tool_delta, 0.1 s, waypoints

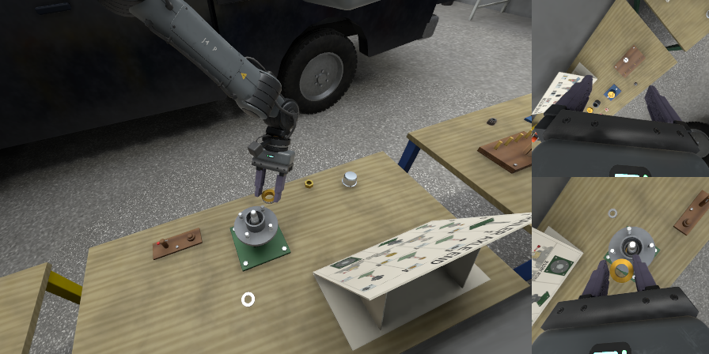R -31 493 390, -20 86 -48, -92 0 40, 43. L 849 62 633, 2 98 -20, -79 14 59, 94. Base. Camera 696, -6 74 67, 100 8 0

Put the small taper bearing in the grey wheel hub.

R532519513499501501484 L500500500500500500500 B500500500
